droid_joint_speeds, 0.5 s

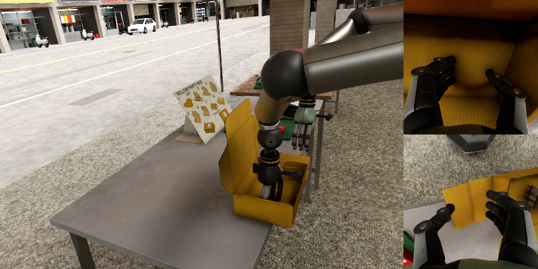R joints 86 55 -112 112 -58 -6 58, 445 -230 108, 1 19 -98, 7 98 19, 60, tips 0 -41 145, 23 37 146, 0 37 146, -23 37 146. L joints 81 10 -120 81 -57 -5 71, 505 51 20, 2 0 -100, 2 100 0, 60, tips 0 39 145, 23 -36 146, 0 -39 146, -23 -37 146. Torso joints 839. Base. Camera 298 830 614, 45 -80 -39, -89 -45 -9

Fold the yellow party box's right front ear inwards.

[-0.05, 0.27, -0.02, -0.03, 0.09, 0.04, -0.24, 0.40, 0.000, -0.011, 0.000, 0.000, 0.010, 0.000, 0.000, 0.010, 0.000, 0.000, 0.010, 0.000, 0.00, 0.00, 0.00, 0.00, 0.00, 0.00, 0.00, 0.53, 0.000, 0.000, 0.000, 0.000, -0.002, 0.002, 0.000, 0.005, 0.001, 0.000, 0.001, 0.002, 0.000, 0.000, 0.000, 0.000]
